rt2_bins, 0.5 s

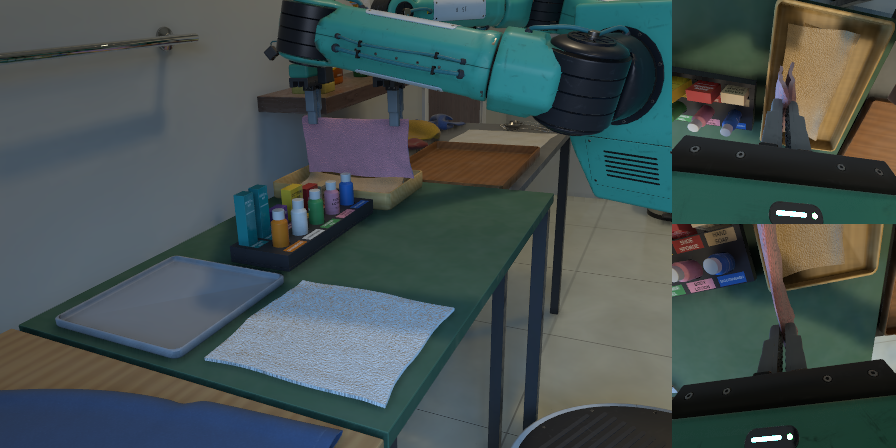R 543 160 941, 0 0 -100, 41 -91 0, 5. L 724 237 937, -1 0 -100, 41 -91 -1, 5. Base. Camera -416 1019 1173, 77 -55 -33, -60 -80 -6

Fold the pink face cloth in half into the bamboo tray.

0 164 148 120 128 128 130 244 164 148 119 128 127 129 245 128 128 128
